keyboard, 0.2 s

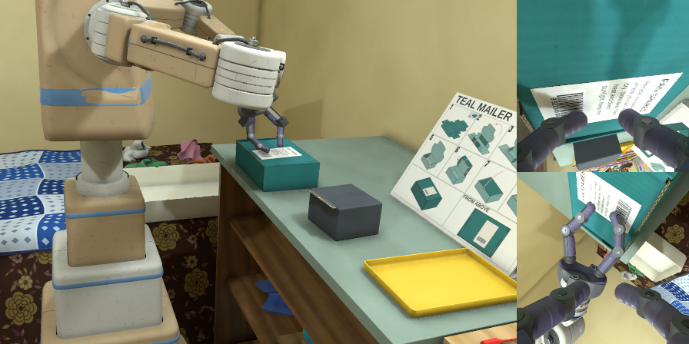R 16 320 1289, 2 52 86, -71 61 -35, 20, tips 0 -19 146, 0 18 146. L 61 427 1399, 47 74 -47, 84 -22 49, 25, tips 0 21 146, 0 -21 147. Base. Camera 1336, 2 34 94, 100 -5 0

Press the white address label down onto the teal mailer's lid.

L> f6
